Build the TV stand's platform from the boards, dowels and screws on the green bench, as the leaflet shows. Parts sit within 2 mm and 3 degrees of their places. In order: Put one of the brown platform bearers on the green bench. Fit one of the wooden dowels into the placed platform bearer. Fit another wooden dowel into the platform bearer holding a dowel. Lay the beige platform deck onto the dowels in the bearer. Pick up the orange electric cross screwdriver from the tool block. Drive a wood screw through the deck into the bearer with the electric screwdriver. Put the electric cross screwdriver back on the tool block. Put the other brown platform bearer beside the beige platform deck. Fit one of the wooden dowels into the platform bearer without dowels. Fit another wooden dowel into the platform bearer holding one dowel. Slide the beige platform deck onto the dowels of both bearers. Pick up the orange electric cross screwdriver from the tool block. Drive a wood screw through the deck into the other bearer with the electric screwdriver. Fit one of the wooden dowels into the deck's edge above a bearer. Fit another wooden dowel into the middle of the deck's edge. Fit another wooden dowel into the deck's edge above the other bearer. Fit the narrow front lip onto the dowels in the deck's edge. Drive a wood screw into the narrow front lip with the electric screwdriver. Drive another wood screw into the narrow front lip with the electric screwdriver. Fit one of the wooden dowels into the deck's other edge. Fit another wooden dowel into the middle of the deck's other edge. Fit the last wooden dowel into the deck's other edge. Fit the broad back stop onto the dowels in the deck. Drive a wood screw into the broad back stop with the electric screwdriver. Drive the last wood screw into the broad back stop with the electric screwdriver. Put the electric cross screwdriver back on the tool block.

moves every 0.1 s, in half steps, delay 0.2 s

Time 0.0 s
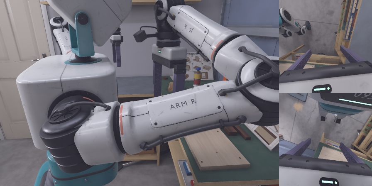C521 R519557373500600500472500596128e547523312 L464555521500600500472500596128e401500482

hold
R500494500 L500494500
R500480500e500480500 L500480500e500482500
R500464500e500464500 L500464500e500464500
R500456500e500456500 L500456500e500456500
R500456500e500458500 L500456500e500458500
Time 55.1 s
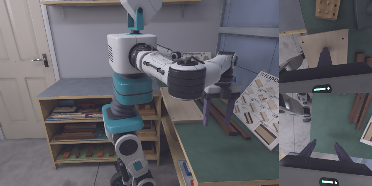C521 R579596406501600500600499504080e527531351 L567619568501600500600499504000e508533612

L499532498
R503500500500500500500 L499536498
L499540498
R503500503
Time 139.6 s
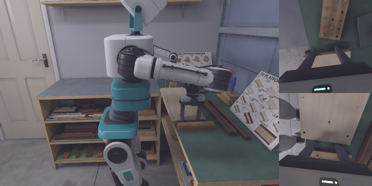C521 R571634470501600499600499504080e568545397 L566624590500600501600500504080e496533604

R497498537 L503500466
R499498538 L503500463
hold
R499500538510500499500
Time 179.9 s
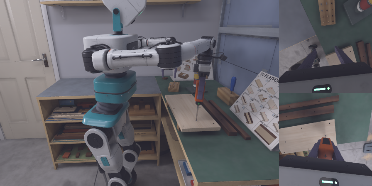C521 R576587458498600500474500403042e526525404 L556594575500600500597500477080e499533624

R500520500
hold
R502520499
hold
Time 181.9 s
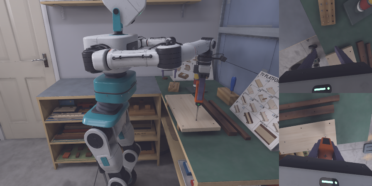C521 R576588458498600500474500403042e526525404 L556594575500600500597500477080e499533624

R502522499
hold
hold
hold
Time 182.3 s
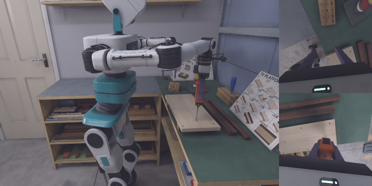C521 R576588458498600500475500403042e526525404 L556594575500600500597500477080e499533624

R500522500
hold
hold
hold
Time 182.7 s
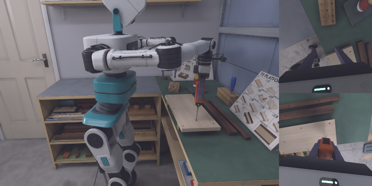C521 R576589458498600500475500403042e526525404 L556594575500600500597500477080e499533624

R502522499
hold
R500522500
hold
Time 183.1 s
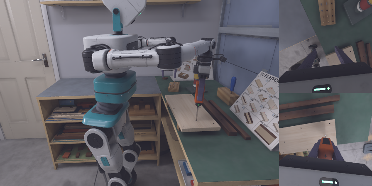C521 R576589458498600500475500403042e526525404 L556594575500600500597500477080e499533624

R500522500
hold
R502522499
hold
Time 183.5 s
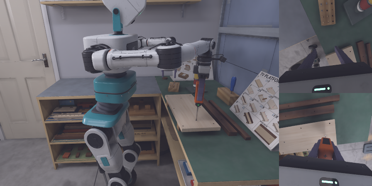C521 R576589458498600500475499403042e526525404 L556594575500600500597500477080e499533624

R500524500
hold
hold
hold
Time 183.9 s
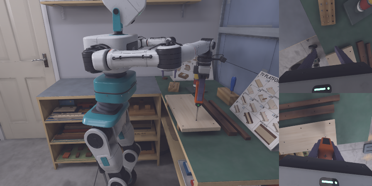C521 R576589458498600500475499403042e526526404 L556594575500600500597500477080e499533624

R502524499
hold
hold
hold
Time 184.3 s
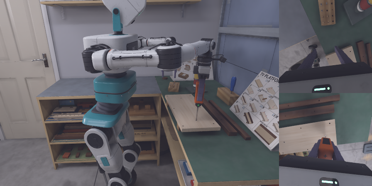C521 R576589458498600500475499403042e526526404 L556594575500600500597500477080e499533624

R500526500
hold
R500528497
hold
R502528499
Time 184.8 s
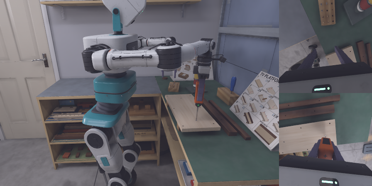C521 R576589458498600500476499403042e526526404 L556594575500600500597500477080e499533624

hold
hold
hold
R500516497 L510506512500500500496
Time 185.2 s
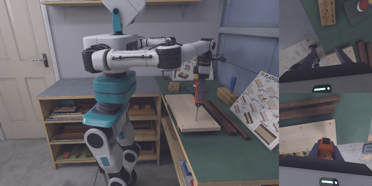C521 R576589458498600500476499403042e526526404 L556594575500600500597500477080e499533624

R500502497 L519514528500500500487
R499484498 L528522547
R495466494 L536528564500500500479
R475458471499500498500 L541532575
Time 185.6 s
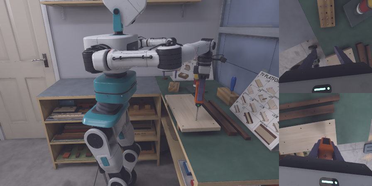C521 R576589458498600501474500403042e526526403 L559596579500600500597500477069e499534624

R454462450 L542536580502500499490
R441468432 L545536580502500499500
R436470426 L546536581502500499490
R432474424 L546536581
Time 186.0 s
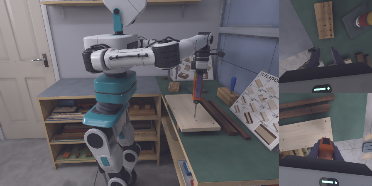C521 R570581450499600500474500404042e522522396 L568603596499600500597501477048e498533624

R431476422 L546536581502500499491
R431480422 L546536581
R432484421 L547536579502500499491
R431488420498500501500 L544534576
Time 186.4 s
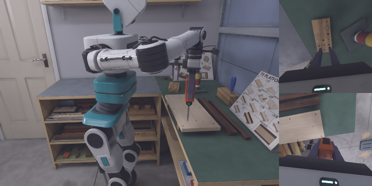C521 R555576433499600501473500404042e509521378 L578611613499600499597501477029e503533623

R429490421 L539530567503500497497
R429492421 L530522550
R431494420 L520514533
R432494421 L512508516
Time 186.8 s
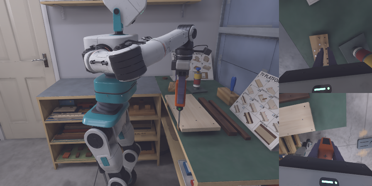C521 R540574416499600500473500404042e492522364 L586618629499600500597501477017e513533620

R429492421
R431488422500500500500
R431486422
R432484421
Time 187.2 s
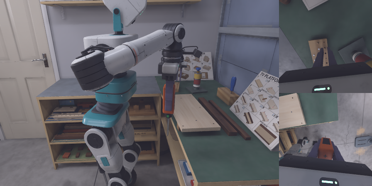C521 R525573399499600500473500404042e471525356 L588619632500600500597501477017e517533618

R433482423
R437480427 L500500500
R443480433
R457486450
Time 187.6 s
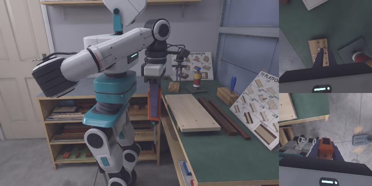C521 R511569382500600501473501404042e448528354 L588619632500600501597500477017e517533618

R473490468
R487494485
hold
R500498500
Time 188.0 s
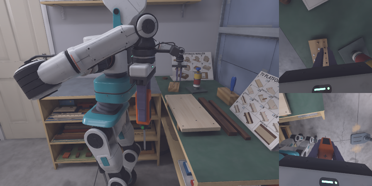C521 R502567372500600500473500404042e436530355 L588619632500600501597500477017e517533618

hold
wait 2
L497500500
R500498500 L496500501
hold
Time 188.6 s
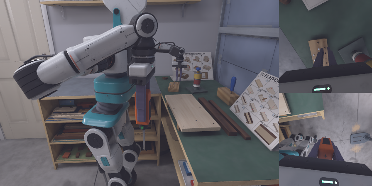C521 R502567372499600500473500404042e436530355 L588619632500600501597500477017e517533618

hold
hold
L497514503
L494526502
L496528501
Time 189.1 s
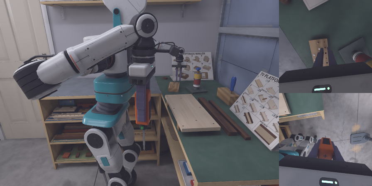C521 R502567372499600500473500404042e436530355 L588619632500600501597500477017e516533618

L498524501
L500516500
L500506500
hold
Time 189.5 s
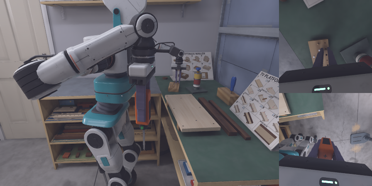C521 R502567372499600500473500404042e436530355 L587625632500600501597500477017e517534618

L500498500500500500483
hold
hold
hold
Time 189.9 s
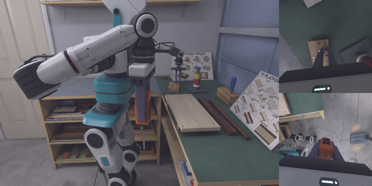C521 R502567372499600500473500404042e436530355 L587625632500600501597500478017e517534618

hold
hold
hold
hold
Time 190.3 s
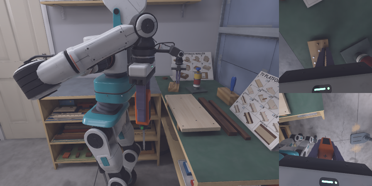C521 R502567372499600500473500404042e436530355 L587625632500600501597500477006e517534618

hold
hold
L500484500
L500468497
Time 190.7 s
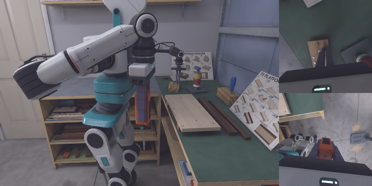C521 R502567372499600500473500404042e436530355 L587625632500600501597500478006e517534618

L496458477
L491458453
L486468422498500501500
L482480402
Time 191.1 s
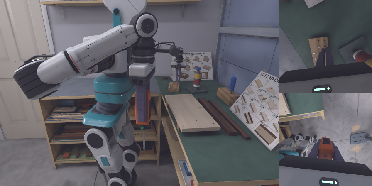C521 R502567372499600500473500404042e436530355 L586618629500600501597500478006e515533619

L481486392
L480486391
L480488391
L480490391
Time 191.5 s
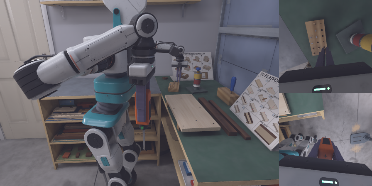C521 R502567372499600500473500404042e436530355 L583613608500600501597500478006e510533621

L481490389
L481490389
L481492389
Re501500502 L480494391e544494478
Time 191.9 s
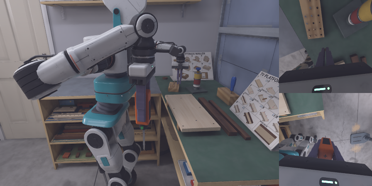C521 R502567372499600500473500404042e436530355 L579611584500600501597500478006e513533620

L480496391e550492473
L481494389e556494467
L481498389e561498461
L481498389e565498452
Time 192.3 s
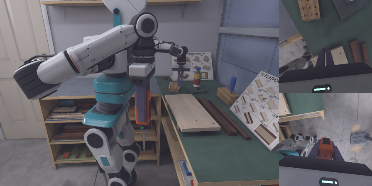C521 R502567372499600500473500404042e436530355 L574609560500600501597500478006e522532615

L480500391e566500445
L480500391e566500438
L483500391e565500428
L483500391e563500420
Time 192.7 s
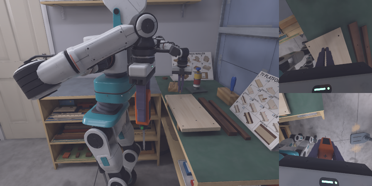C521 R502567372499600500473500404042e436530355 L570609535500600501597501478006e537531604

L480500391
L480500391
L480502391
L481502389
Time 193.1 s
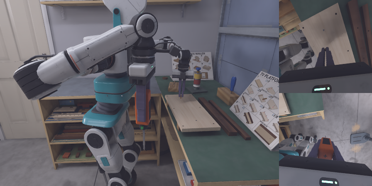C521 R502567372499600500473500404042e436530355 L566609511499600501597501478006e551532587

L483502391e530498400
L481504392
L481504392
L481504389
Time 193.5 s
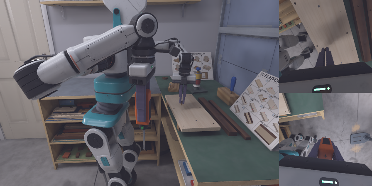C521 R502567372499600500473500404042e436530355 L562610487499600501597501478006e560533564

L481504389
L480506391
L482504397e482504399
L484504405e477500409
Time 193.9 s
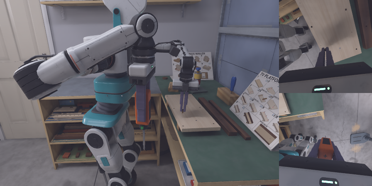C521 R502567372499600500473500404042e436530355 L558611463499600501597501478006e561535540

L488502428
L494502453
L499502477
L499500493
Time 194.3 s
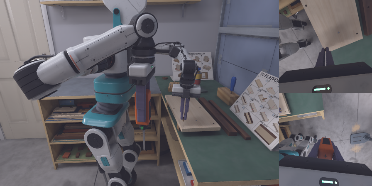C521 R502567372499600500473500404042e436530355 L554612445499600501597501478006e557536520

L500500500499500498500
L501500502
hold
hold
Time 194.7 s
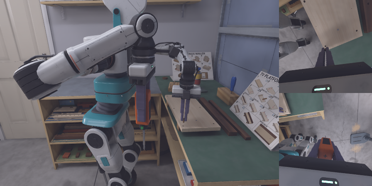C521 R502567372499600500473500404042e436530355 L554612443500600500597500477006e555536518

hold
L501510504
L502522509
L501524507
L500518503
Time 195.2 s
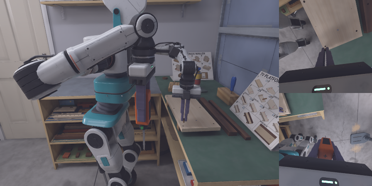C521 R502567372499600500473500404042e436530355 L555613443500600500597500478006e556536518

L500512500
L500512500
L500510500
L500508500
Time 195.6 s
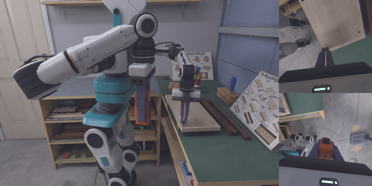C521 R502567372499600500473500404042e436530355 L555617444500600500597500478006e556539519

L500504500
hold
hold
L501508502
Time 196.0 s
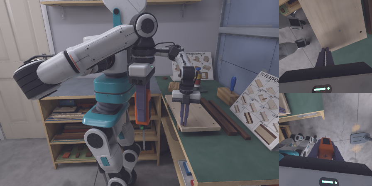C521 R502567372499600500473500404042e436530355 L555618444500600500597500477006e556540519

L500514500
L500516500
L500518500
L500518500
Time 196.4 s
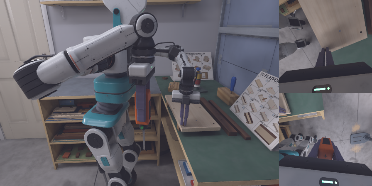C521 R502567372499600500473500404042e436530355 L555619444500600500597500477006e556540519

hold
L500508500
L500500500500500500510
L500498500500500500508
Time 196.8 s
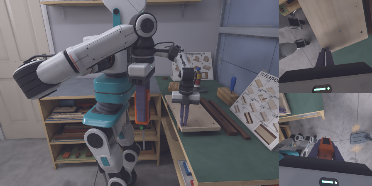C521 R502567372499600500473500404042e436530355 L555620444500600499597500477006e555541519

hold
R500496500499500498500
R500498500 L500496500
L500488500
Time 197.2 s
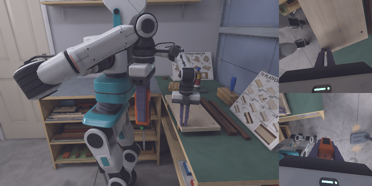C521 R502567372499600500473500404042e436530355 L555620444500600500597500477016e555541519

L500478500
L501482502
L501490502
hold
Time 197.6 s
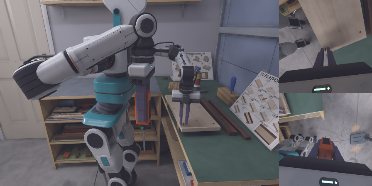C521 R502567372500600500473500404042e436530355 L555617444500600499597500477014e556539519

hold
L497500500500500500486
hold
L500500500
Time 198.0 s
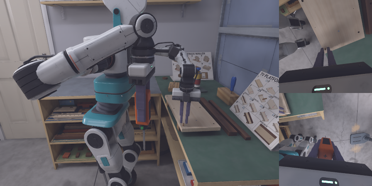C521 R502567372500600500473500404042e436530355 L555616444500600500597500477014e556539519

hold
L500502500
L500508500
L500516500
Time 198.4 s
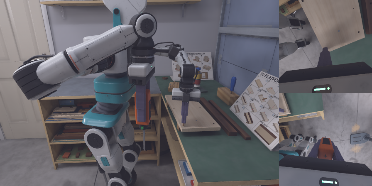C521 R502567372500600500473500404042e436530355 L555616444500600500597500477000e556539519

L500520500e499504498
L500524500
L500530500
L500530500
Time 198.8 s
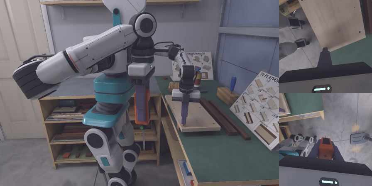C521 R502567372500600500473500404042e436530355 L555617444500600499597499477000e556539519

L500530500
L500530500
hold
hold
